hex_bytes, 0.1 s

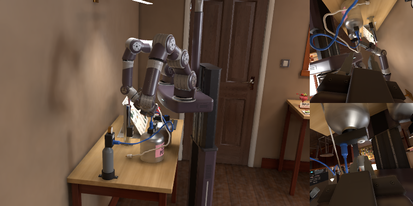R -1 577 1757, 73 59 -33, 40 0 91, 19. L -26 466 1477, 0 48 88, -89 -40 22, 46. Base. Camera 865, 1 28 96, 100 -3 0

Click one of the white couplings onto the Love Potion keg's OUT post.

81582381E800800800FFF800800800800800800822800800800
